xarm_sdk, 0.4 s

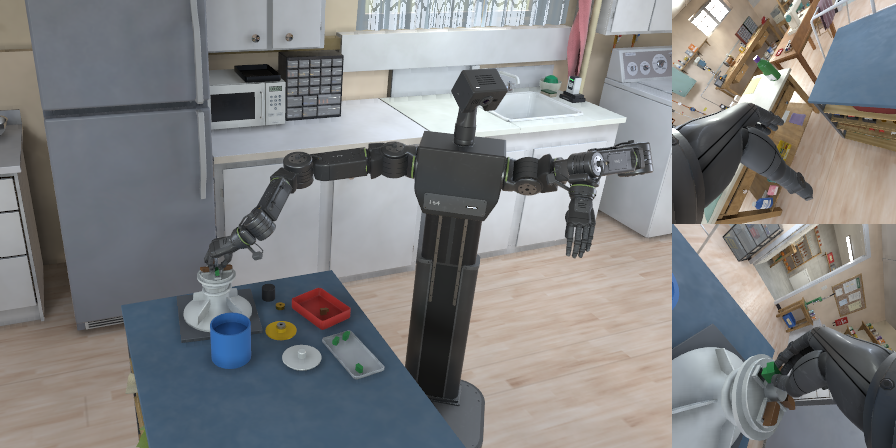R 487 -656 193, -24 -30 -93, 48 -86 15, 6, tips 13 30 104, 20 49 106, 5 48 105, -9 36 47, -18 35 43. L 502 298 438, 0 0 -100, -100 0 0, 81, tips 13 10 103, 18 -89 104, 3 -90 105, -11 -90 102, -24 -88 86. Base. Camera 2071 28 1202, -88 -18 -45, -23 97 4
right.set_servo_cartesian([486.9, -656.5, 193.2, 170.7, 20.2, 26.0])
right.set_gripper_position(60)
right.move_thumb(12.5, 30.0, 103.6)
right.move_index(19.7, 48.8, 105.7)
right.move_middle(5.2, 47.7, 104.6)
right.move_ring(-8.7, 35.9, 47.3)
right.move_little(-18.1, 34.7, 42.9)
left.set_servo_cartesian([502.1, 298.3, 437.7, 179.8, 0.0, -89.9])
left.set_gripper_position(850)
left.move_thumb(12.6, 10.3, 103.3)
left.move_index(17.7, -89.0, 104.3)
left.move_middle(3.3, -89.5, 105.2)
left.move_ring(-10.5, -90.1, 102.1)
left.move_little(-23.7, -87.9, 85.7)
base.move(0.0, 0.0, 0.0)

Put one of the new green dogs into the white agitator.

right.set_servo_cartesian([486.2, -654.8, 187.0, 166.3, 23.1, 23.9])
right.set_gripper_position(0)
right.move_thumb(15.1, 44.1, 98.6)
right.move_index(17.7, 37.7, 101.5)
right.move_middle(4.5, 41.3, 101.3)
right.move_ring(-9.0, 35.3, 46.9)
right.move_little(-17.8, 34.7, 42.9)
left.set_servo_cartesian([501.9, 298.3, 437.7, 179.8, 0.0, -89.9])
base.move(0.1, 0.2, 0.0)
